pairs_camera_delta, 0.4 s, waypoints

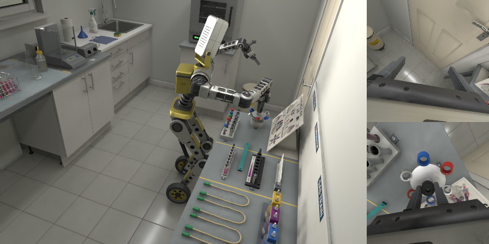R 547 -90 1986, -6 84 55, 72 -34 60, 31. L 593 -503 2284, 65 55 52, 19 54 -82, 110. Base. Camera 1886, 6 -84 -55

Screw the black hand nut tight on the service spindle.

R: position x=+0 y=+0 z=+0 rotation rx=-3.4 ry=+43.1 rz=+28.0 grip=-31 | L: position x=+0 y=+0 z=+0 | base forward=+0 left=+0 turn_left=+0.0
